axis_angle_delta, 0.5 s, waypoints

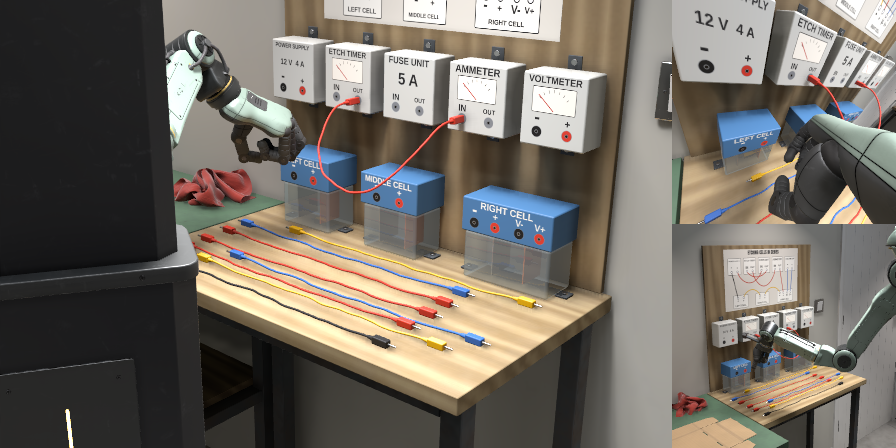R 617 -362 153, 30 -10 -95, -28 -96 1, 12, tips 22 34 129, 23 79 131, 8 53 89, -13 48 79. Base. Camera -955 -41 592, 91 -26 -33, -27 -96 0

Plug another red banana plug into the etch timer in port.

position: 4.8 6.7 -12.6; rotation: 0.25 -0.16 0.95 25.7; gripper: 1.2; thumb: 0.0 0.0 0.0; index: 0.0 0.1 0.0; middle: 0.0 0.0 0.1; ring: 0.0 0.0 0.0
base: 0.0 0.0 0.0
